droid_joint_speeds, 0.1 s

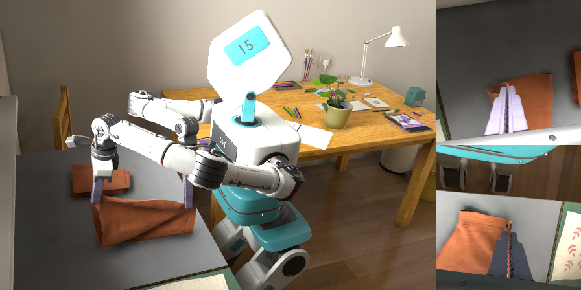R joints 97 14 -79 122 -84 84 -67, 278 57 891, 2 25 -97, 6 96 26, 4. L joints 116 15 -103 68 114 -82 47, 565 44 963, 15 -15 -98, -8 -99 14, 3. Torso joints 233. Base. Camera 670 1104 1739, -36 -80 -49, -92 37 8

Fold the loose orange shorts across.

[-0.14, 0.46, 0.03, 0.51, -0.20, -0.16, 0.10, 0.97, -0.06, -0.46, -0.01, -0.15, -0.17, 0.04, 0.24, 0.97, 0.000, 0.000, 0.000, 0.00]
